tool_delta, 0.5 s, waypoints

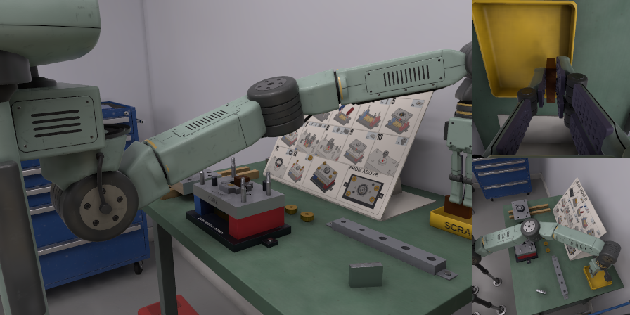R 423 263 699, 0 100 1, -84 0 -54, 11. Base. Camera 1188, -1 24 97, 100 4 0

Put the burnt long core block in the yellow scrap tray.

R500500526500500501489 B500500500
